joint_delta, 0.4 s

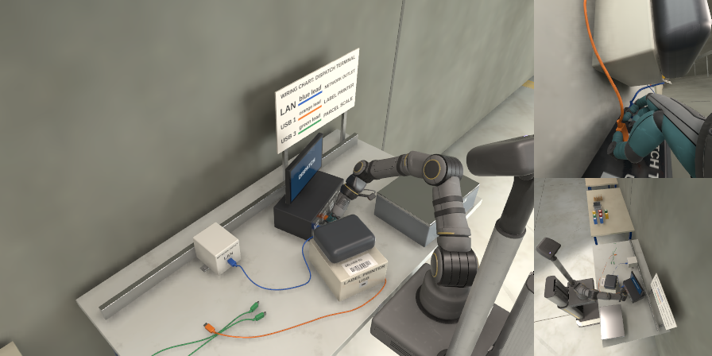R joints 50 48 37 90 22 56 -152, 521 -50 35, 45 13 -88, -29 96 -1, 12, tips 14 22 90, 14 57 91, 5 37 62. Torso joints 554. Base. Camera -198 894 1219, 57 -52 -64, -70 -71 -4

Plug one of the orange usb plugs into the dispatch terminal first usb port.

R511493502514502499493501t500500500i499500500m500500501 B500500500
